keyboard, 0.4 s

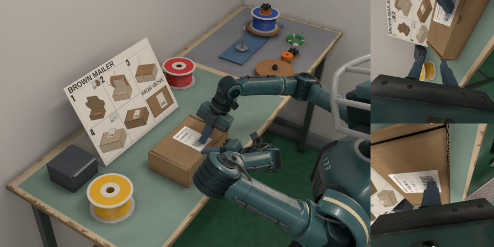R 69 1028 1167, -38 91 -16, 80 23 -55, 0. L 78 974 1020, -78 42 46, 36 91 -21, 40. Base. Camera 1121, 0 63 77, 100 -1 0

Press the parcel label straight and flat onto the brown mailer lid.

R> a2 r61 z40 L> r1
